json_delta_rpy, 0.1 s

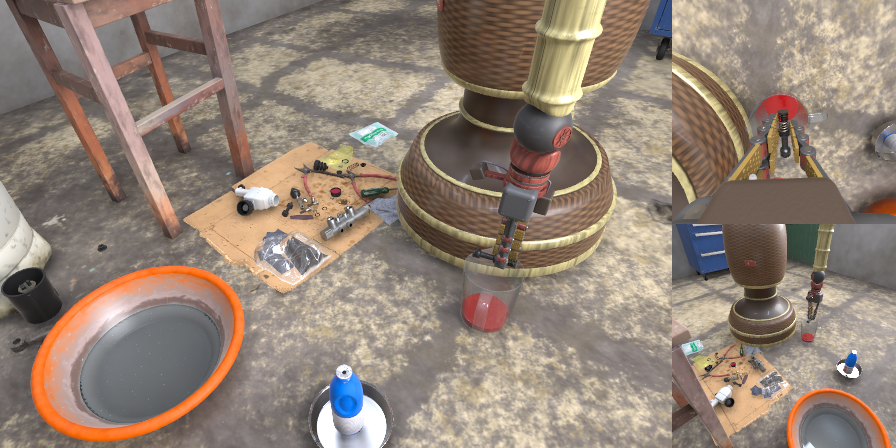R 127 376 198, 3 -2 -100, 56 83 0, 17. Camera 438 1004 828, 1 -77 -64, -100 4 -6

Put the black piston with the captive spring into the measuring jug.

{"arm": {"position": {"x": -1.0, "y": -0.1, "z": -14.4}, "grip": 0.10}}
